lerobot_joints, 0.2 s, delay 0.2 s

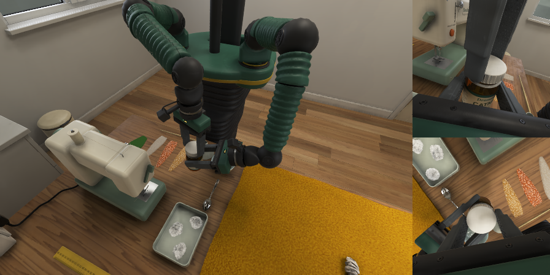R joints -9 69 62 65 -58 76 -98, 514 139 181, 0 0 -100, -31 -95 0, 57. L joints 30 68 8 91 63 71 24, 514 132 127, 15 -93 -33, -99 -16 0, 59. Torso joints 655. Base. Camera 868 354 655, -63 -30 -72, -43 90 0
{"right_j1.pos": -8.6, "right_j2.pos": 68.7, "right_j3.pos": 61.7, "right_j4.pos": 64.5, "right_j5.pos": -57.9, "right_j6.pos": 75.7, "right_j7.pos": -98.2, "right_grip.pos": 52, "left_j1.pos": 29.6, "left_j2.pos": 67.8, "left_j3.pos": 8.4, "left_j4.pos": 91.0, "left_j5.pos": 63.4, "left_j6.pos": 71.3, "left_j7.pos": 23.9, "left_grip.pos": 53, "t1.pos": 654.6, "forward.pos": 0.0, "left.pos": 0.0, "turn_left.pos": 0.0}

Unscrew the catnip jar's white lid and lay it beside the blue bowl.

{"right_j1.pos": -8.3, "right_j2.pos": 69.0, "right_j3.pos": 63.7, "right_j4.pos": 64.5, "right_j5.pos": -59.4, "right_j6.pos": 77.3, "right_j7.pos": -121.4, "right_grip.pos": 43, "left_j1.pos": 29.4, "left_j2.pos": 67.7, "left_j3.pos": 8.4, "left_j4.pos": 91.1, "left_j5.pos": 63.5, "left_j6.pos": 71.0, "left_j7.pos": 23.8, "left_grip.pos": 45, "t1.pos": 654.6, "forward.pos": 0.0, "left.pos": 0.0, "turn_left.pos": 0.0}
